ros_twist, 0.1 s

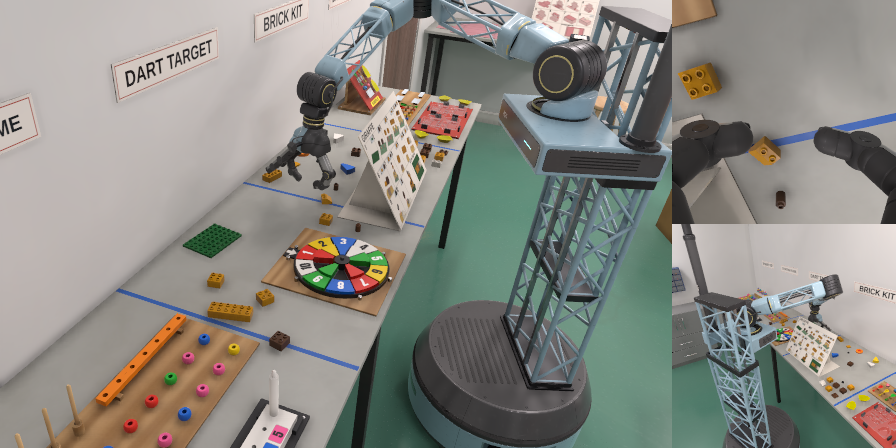R 712 -47 79, 6 5 -100, 80 -60 2, 47, tips 0 -36 158, 30 122 159, 0 34 160, -30 124 157. Base. Camera 674 1365 826, -3 -85 -53, -100 0 6

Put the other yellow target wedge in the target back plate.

twist: {linear: {x: 0.003, y: -0.261, z: -0.005}, angular: {x: 0.01, y: 0.03, z: -0.56}}
gripper: {position: 0.047}
thumb: {thumb_x: 0.000, thumb_y: 0.000, thumb_z: 0.000}
index: {index_x: 0.000, index_y: 0.000, index_z: 0.000}
middle: {middle_x: 0.000, middle_y: 0.000, middle_z: 0.000}
ring: {ring_x: 0.000, ring_y: 0.000, ring_z: 0.000}
cmd_vel: {linear: {x: 0.000, y: 0.000}, angular: {z: 0.00}}
